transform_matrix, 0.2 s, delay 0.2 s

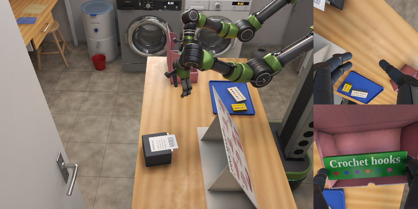R 687 -34 93, 11 2 -99, 11 -99 -1, 126, tips 0 -88 137, 12 85 139, -12 85 140. L 726 337 185, 0 0 -100, 50 -87 0, 58, tips 0 38 146, 12 -37 146, -12 -37 147. Base. Camera 794 1317 1025, 3 -72 -69, -100 -4 0
right matrix: 0.987 0.112 0.115 0.687 0.111 -0.994 0.021 -0.034 0.116 -0.008 -0.993 0.093; gripper: 0.126; thumb: 0.000 -0.088 0.137; index: 0.012 0.085 0.139; middle: -0.012 0.085 0.140
left matrix: 0.868 0.497 -0.005 0.726 0.497 -0.868 -0.004 0.337 -0.006 0.001 -1.000 0.185; gripper: 0.058; thumb: 0.000 0.038 0.146; index: 0.012 -0.037 0.146; middle: -0.012 -0.037 0.147
base: 0.000 0.000 0.000

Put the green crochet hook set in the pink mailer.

right matrix: 0.986 0.116 0.121 0.695 0.115 -0.993 0.017 -0.044 0.122 -0.003 -0.993 0.019; thumb: 0.000 -0.065 0.146; index: 0.012 0.067 0.146; middle: -0.012 0.064 0.147
left gripper: 0.060; thumb: 0.000 0.039 0.146; index: 0.012 -0.038 0.146; middle: -0.012 -0.038 0.146
